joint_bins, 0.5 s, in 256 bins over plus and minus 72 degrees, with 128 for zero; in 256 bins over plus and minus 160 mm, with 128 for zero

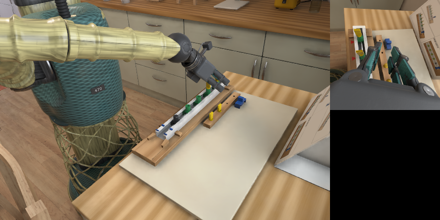R joints 122 13 72 112 101 28 21, 578 312 141, 13 68 -72, 98 -18 0, 28. Torso joints 448. Base. Camera 1089 -270 587, -67 45 -59, 60 79 -8

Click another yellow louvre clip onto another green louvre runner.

101 133 148 115 155 152 61 64 128 128 128 128
